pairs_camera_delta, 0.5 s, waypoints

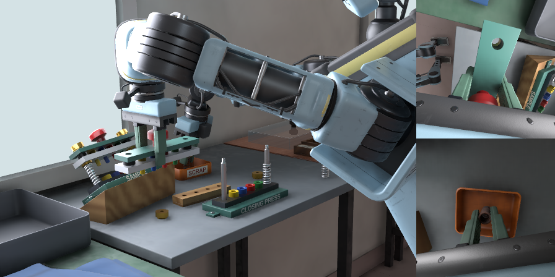R -57 54 1825, -20 92 35, 53 -20 82, 18. L -113 38 1355, 3 97 24, -73 -14 67, 40. Base. Camera 518, -2 -97 -23

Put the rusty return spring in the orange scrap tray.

R: position x=+1 y=+8 z=+1 rotation rx=+0.0 ry=+0.0 rz=+0.1 grip=-18 | L: position x=+1 y=-2 z=-1 rotation rx=+0.2 ry=+0.1 rz=-0.4 grip=-10 | base forward=+0 left=+0 turn_left=+0.0
